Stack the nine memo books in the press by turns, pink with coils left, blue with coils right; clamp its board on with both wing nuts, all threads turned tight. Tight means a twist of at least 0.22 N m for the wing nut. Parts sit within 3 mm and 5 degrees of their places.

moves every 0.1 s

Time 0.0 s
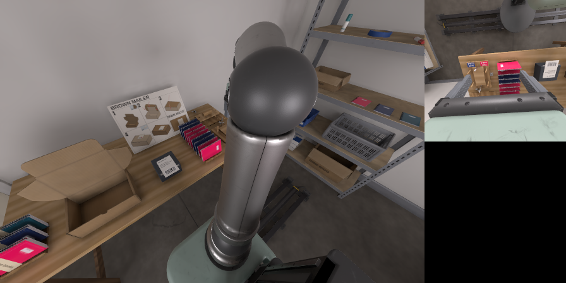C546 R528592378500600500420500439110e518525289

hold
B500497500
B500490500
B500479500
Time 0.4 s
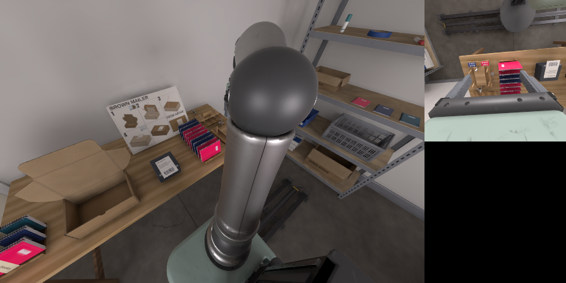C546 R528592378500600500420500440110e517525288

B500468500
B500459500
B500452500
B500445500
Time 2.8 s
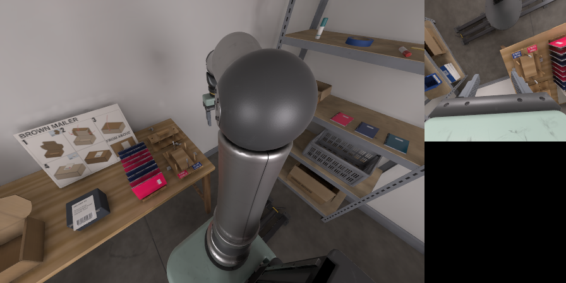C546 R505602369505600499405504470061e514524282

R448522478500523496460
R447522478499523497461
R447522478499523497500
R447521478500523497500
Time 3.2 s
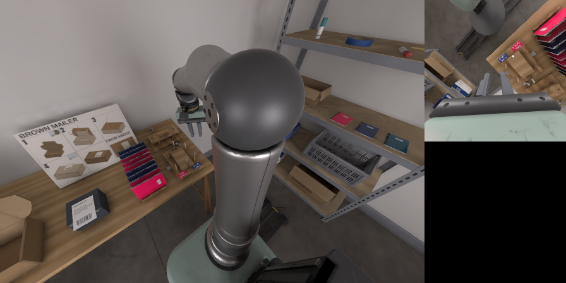C546 R481611359510599496401510505023e511524283

R447521478500523497500
R447522477499523497500
R447522477499523498500
R447521478500524498500
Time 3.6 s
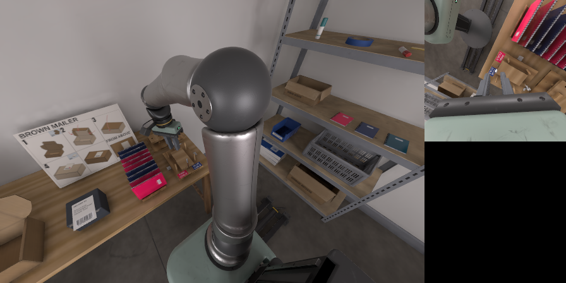C546 R457621348512599491409515539023e506526291

R447521478500524497500
R447522478499523497500e479511531
R447522478499523497500e475514530
R449523478500523497500e471515525
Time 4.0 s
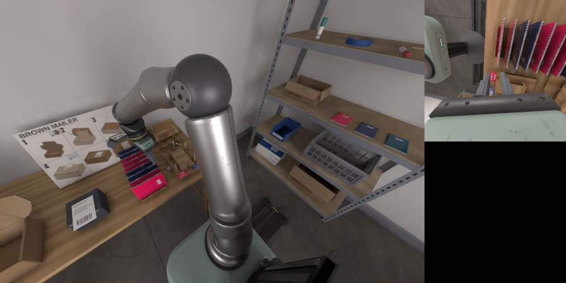C546 R434631338513598485429520568023e496531304

R460528480500518498500
R475533485500512499500
R490530491500506500500
R499523495
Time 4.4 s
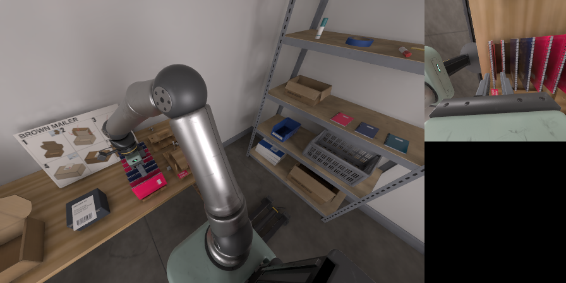C546 R425644332513598483441521578023e486537311

R502512498
hold
hold
hold
R502514496500501500500
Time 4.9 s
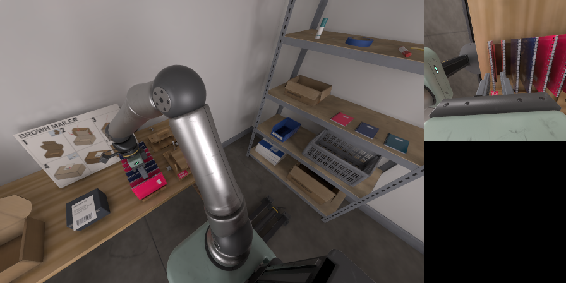C546 R425646332513598483440521578023e486537312

R503527491
R503529491
R504523493
R503515496
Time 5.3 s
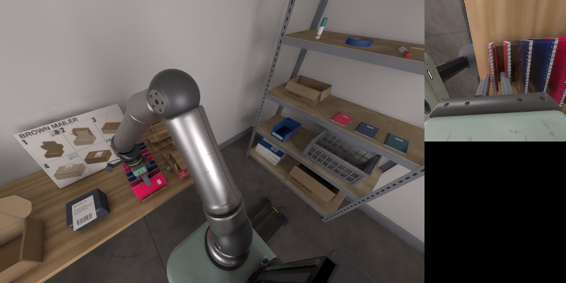C546 R426657328513598483441521578023e482540315

R501506498500500500477
hold
R500500500
hold
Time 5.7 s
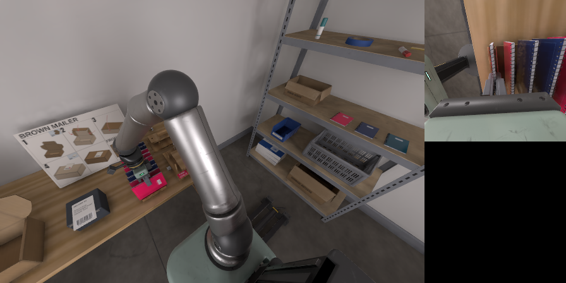C546 R427659328513598483441521578004e481540315

R500498501
R500486504e508495497
R501472507502500501500e515489491
R507460511505500504500
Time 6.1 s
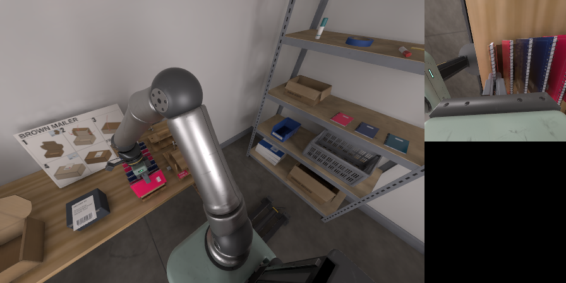C546 R427653330512598484441520578004e485538313

R513452514508500506500
R521450515511499508500
R526455517513495509500
R526471521509484502500
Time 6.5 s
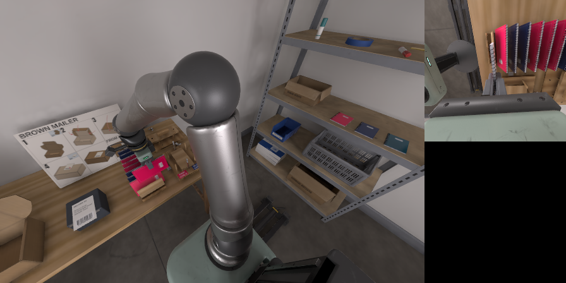C546 R435632336500600501437500578004e500527294

R522489526503474493500
R518500529499470488500
R518503526499470487500
R516505526499470487500
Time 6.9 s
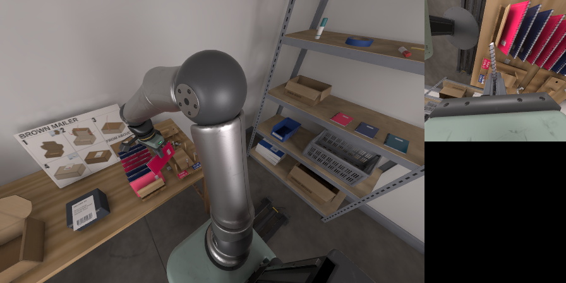C546 R443629347511599504413507549004e500528298

R515505527498469486500
R516504527498469486500
R516503527499469487500
R515503528499470487500e499507516
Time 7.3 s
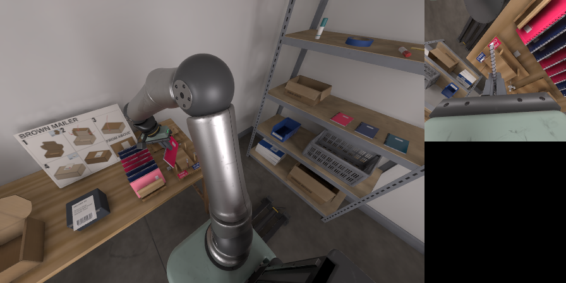C546 R451631359528595511404527504004e497531306

R515504528498470487500
R514503527498471487500
R512502524499474489500
R509502519499479491500
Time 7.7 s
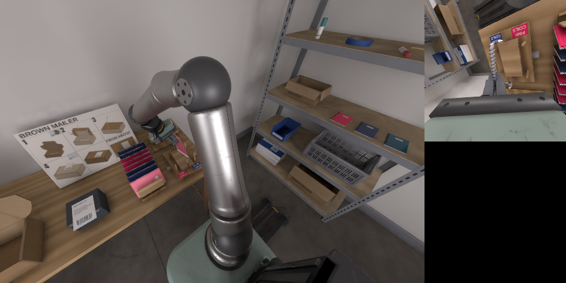C546 R458633372539589525421546459004e497534311

R507501513499485494500
R504501506500493497500
hold
hold
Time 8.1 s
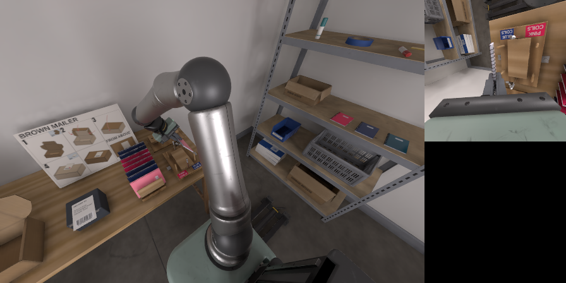C546 R459633376540587530431550448004e497534312

R499500500500500500500
hold
R500500500
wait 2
R499512499
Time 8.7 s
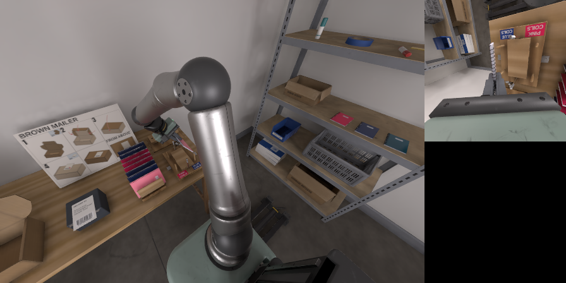C546 R459633376540587530431550448004e497534312

R498525498
R498534498
R497537497
R497532497500499501500
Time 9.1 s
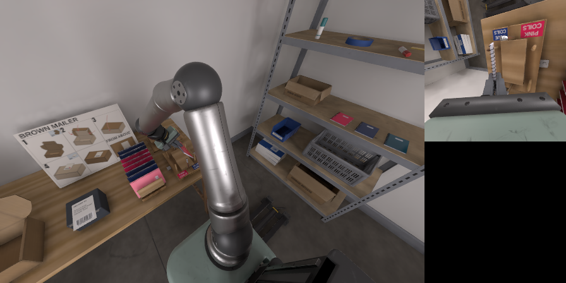C546 R459645375540586530431550448004e493538319

R498523498
R499513498e498505508
R500506500500500500540
R501501500500500500540
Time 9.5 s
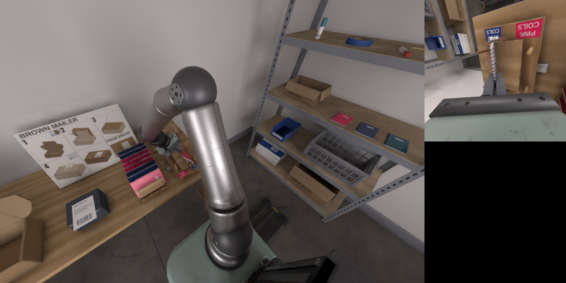C546 R458654374539587530431550447005e491541322

R500500500501500500540
R500500500501500500540
R500500500500500500540
R500500500500500500536
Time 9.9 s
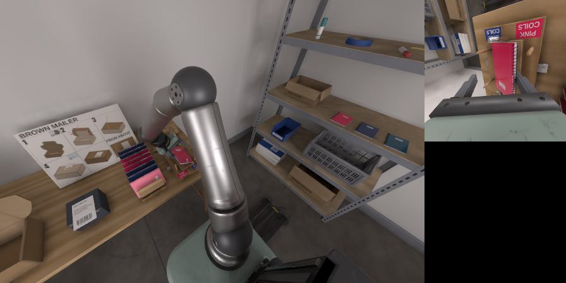C546 R458654374539586531431550448084e491541322

hold
hold
R500501501499500501500
R501508501495500506500
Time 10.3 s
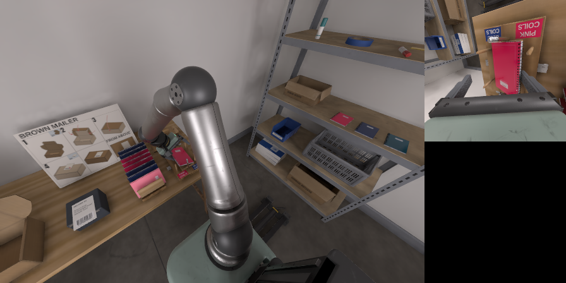C546 R458654374539587531431550448109e491541322

R502515502491500511500
R503519501488500515500
R500519500487500517500
R498516499487501517500
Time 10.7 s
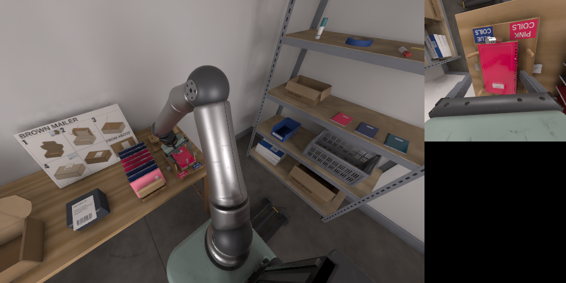C546 R459661374523596518424529442109e500542327

R496513497488500515500
R496509497491500512500
R496506498494500509500e519508512
R497503498497500505500
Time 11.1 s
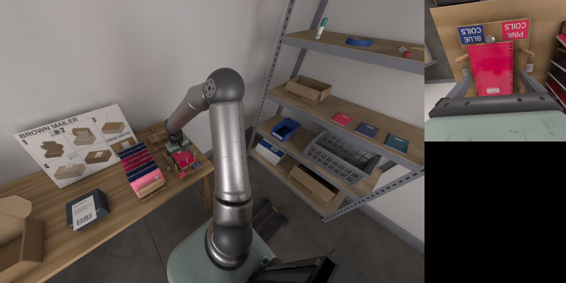C546 R457666373501600501420502440109e510546334

R497501497
R496500497
R497499498
R497499497
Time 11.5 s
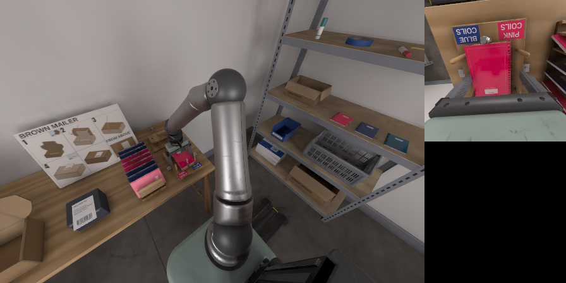C546 R456667372500600500420500440109e510546334

R496499497
R496500498
R497500498
hold
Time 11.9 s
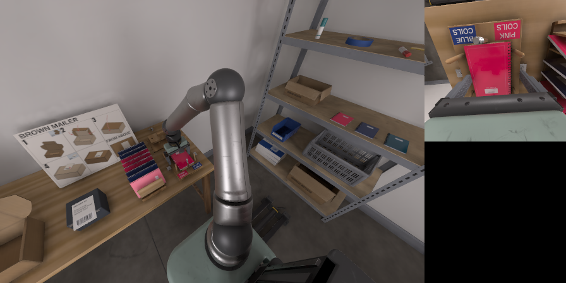C546 R454666371500600500420500440109e509546334

hold
hold
R501496500
R501491501
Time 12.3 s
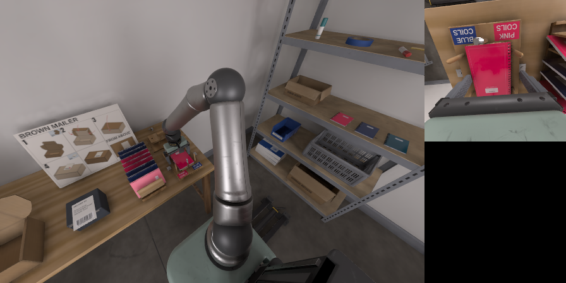C546 R454665371500600500420500440109e509545333

R501478501
R499465499499498500460
R492455494498491500460
R483455489497482500460
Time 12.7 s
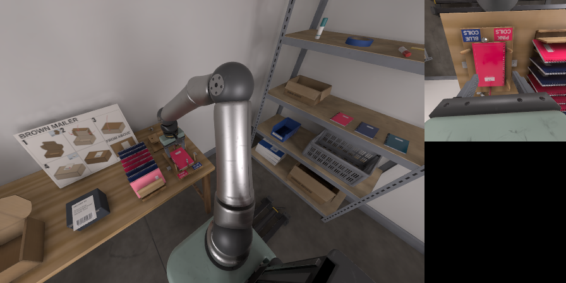C546 R452649370500600499426499432069e512540326

R475470483496473501460e502499498
R470487480495467501460e498508512
R468496479495465500485e493513518
R468499478495464501500
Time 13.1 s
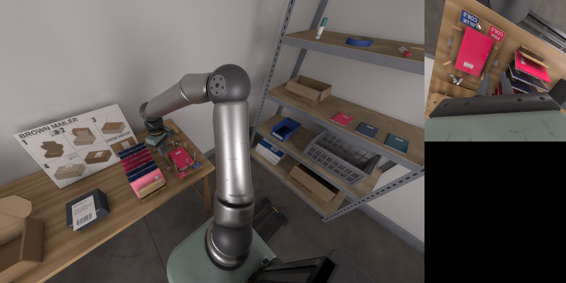C546 R438642360502600492469493405023e511542329

R468500478494465501500
R469500479495465501500
R468499479495465501500
R469499479495465501500
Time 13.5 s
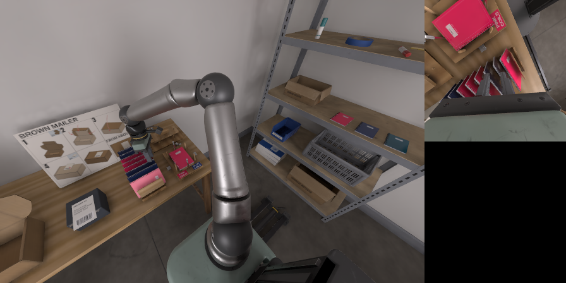C546 R424642351507599485522484404023e503549337

R471501481495467500500
R475501482496471500500e478520514
R483507486497479501500
R491512491498488501500
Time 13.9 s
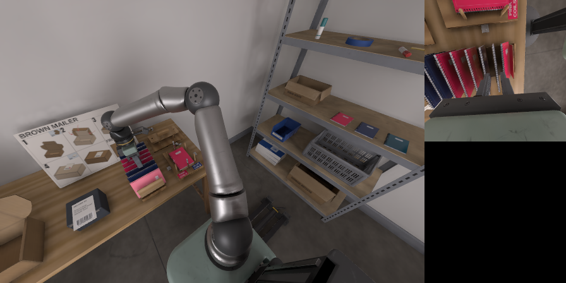C546 R415644344512598484557479420023e494558343

R496509496499495500500
hold
R501500500
hold
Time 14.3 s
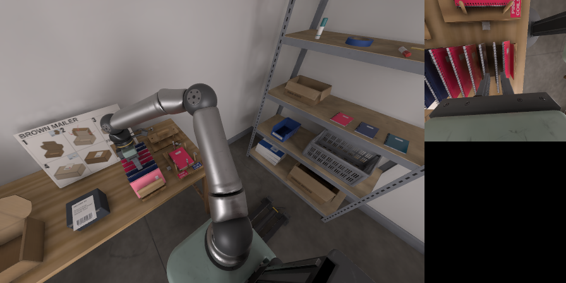C546 R415646343513598483559479422023e492559344

hold
hold
R503514497
R505527495
R506529494
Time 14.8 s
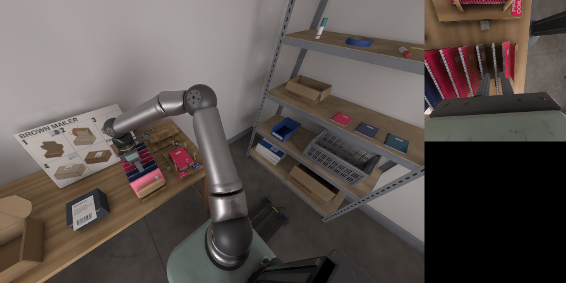C546 R416652342513598483559479422023e492561345

R505524494
R504516495
R505517495500500500478
R499500501
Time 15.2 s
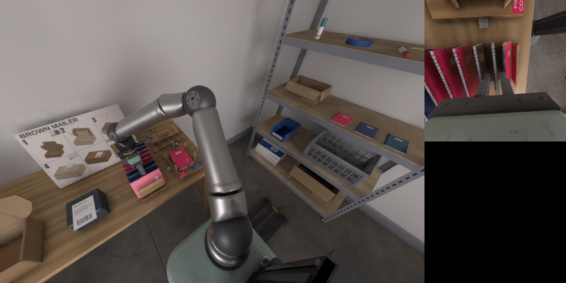C546 R416655341513598483559478422019e491562345

R499500501501500501503
hold
hold
R500499501500500500500
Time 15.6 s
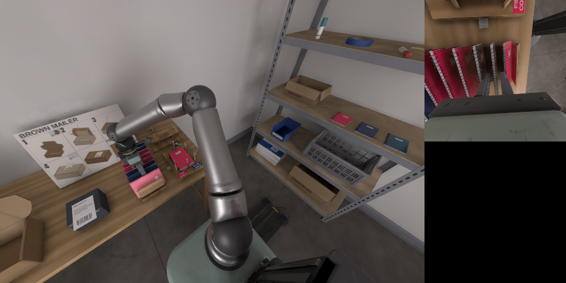C546 R416655341512598483559479422022e491561345

hold
R500500500
hold
hold
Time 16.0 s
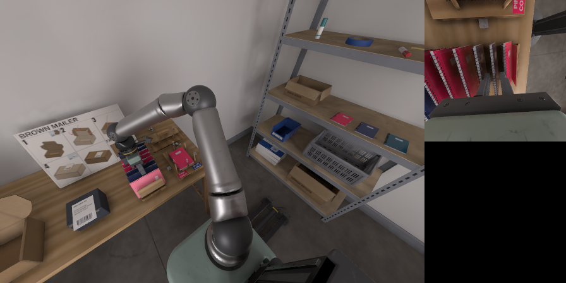C546 R416655342513598483559479422022e491561345

hold
hold
hold
hold
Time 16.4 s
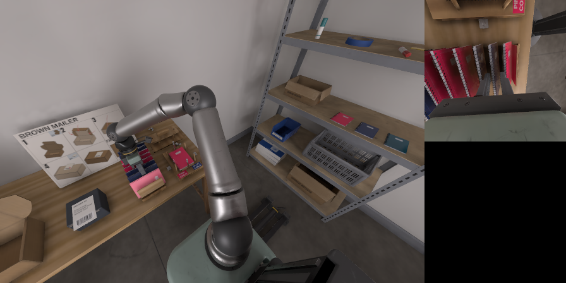C546 R416655342513598483559479422022e491561345

hold
hold
hold
hold
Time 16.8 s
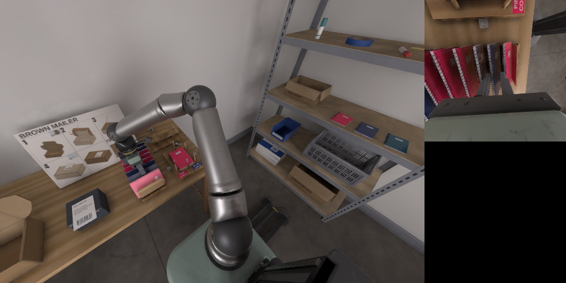C546 R416655342513598483559479422022e491561345

hold
hold
hold
hold
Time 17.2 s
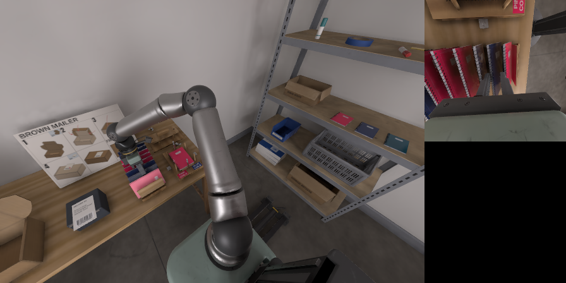C546 R416655342513598483559479422022e491561345

R500500500500500500492
hold
hold
hold
hold
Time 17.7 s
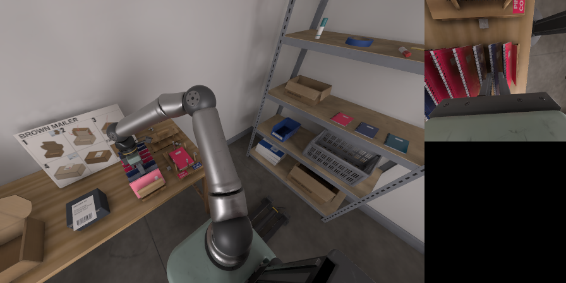C546 R416655342513598483559479422014e491561345

R500503499
R501506499
R501507498
R501507498
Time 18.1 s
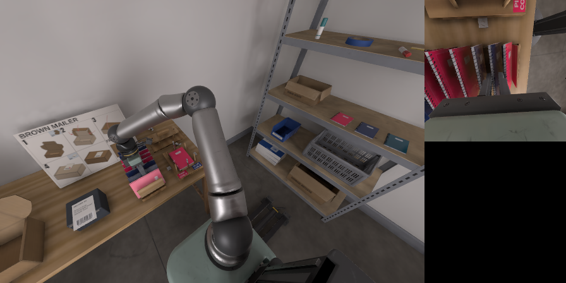C546 R416657341513598483559479422014e491562345

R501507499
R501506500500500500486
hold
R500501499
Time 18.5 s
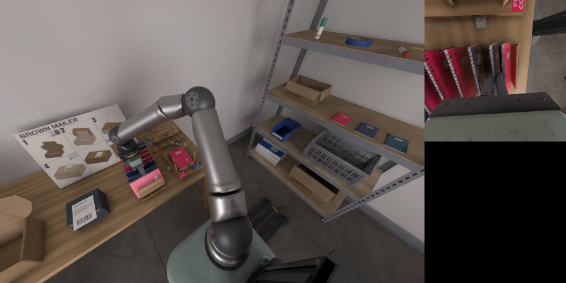C546 R417658340514597482559477422006e490563346

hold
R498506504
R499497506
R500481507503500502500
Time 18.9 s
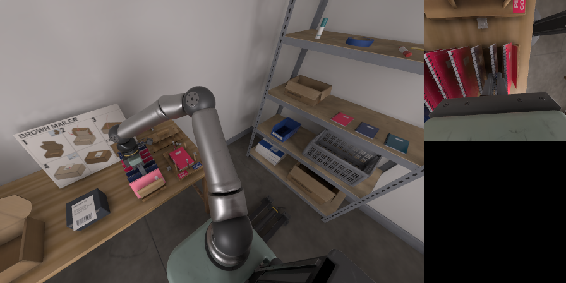C546 R417656341513598483559478422006e491562346

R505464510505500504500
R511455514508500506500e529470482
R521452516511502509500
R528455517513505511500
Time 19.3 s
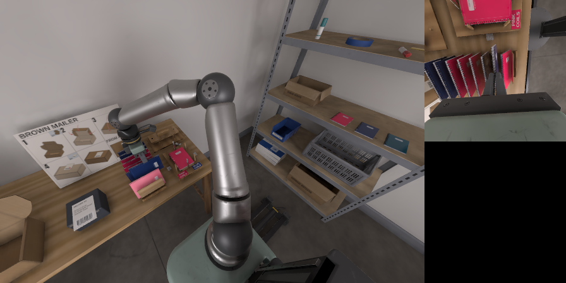C546 R424637348502600496558496419003e503549337

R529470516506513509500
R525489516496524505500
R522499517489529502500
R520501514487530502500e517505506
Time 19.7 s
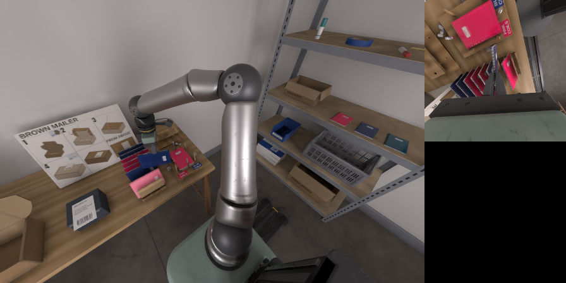C546 R435632355493599491526493404003e517542329

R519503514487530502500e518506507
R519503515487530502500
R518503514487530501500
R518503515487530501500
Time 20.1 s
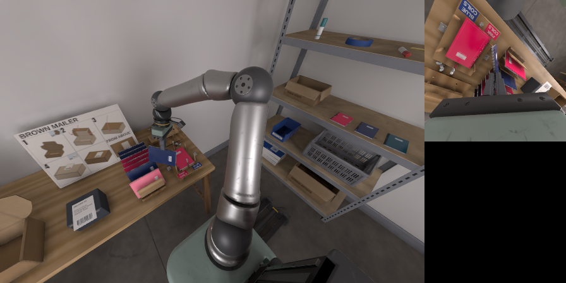C546 R443633361482596477480474406003e524544331

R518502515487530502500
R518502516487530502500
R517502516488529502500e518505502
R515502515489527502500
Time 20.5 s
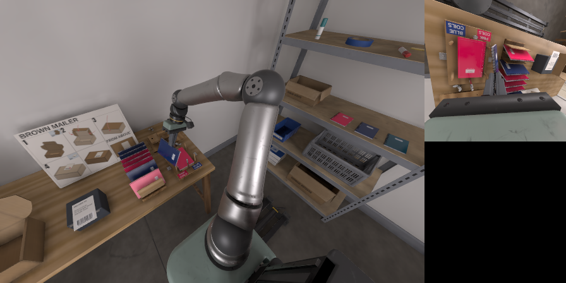C546 R451634368467590470443456430003e532546331

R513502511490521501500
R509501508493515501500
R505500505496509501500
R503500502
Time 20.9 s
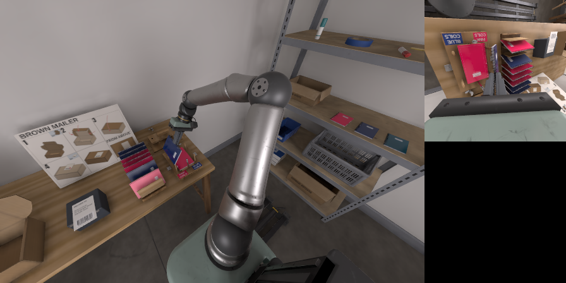C546 R454634371460586469432450447003e536547331

hold
hold
hold
R509502504
R517507508
